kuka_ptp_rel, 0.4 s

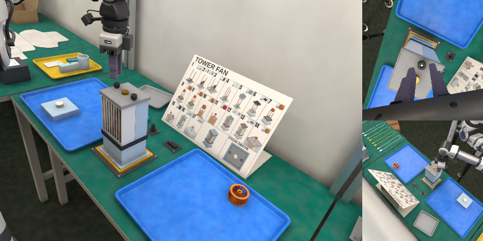R joints -59 96 74 138 75 96 164, 546 -57 285, 1 1 -100, 90 43 2, 25. Torso joints 685. Base. Camera 36 -550 607, 74 38 -56, 52 -84 13

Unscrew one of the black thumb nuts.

PTP_REL {A1 0.39, A2 -0.02, A3 0.07, A4 -0.36, A5 -0.34, A6 0.10, A7 0.16}
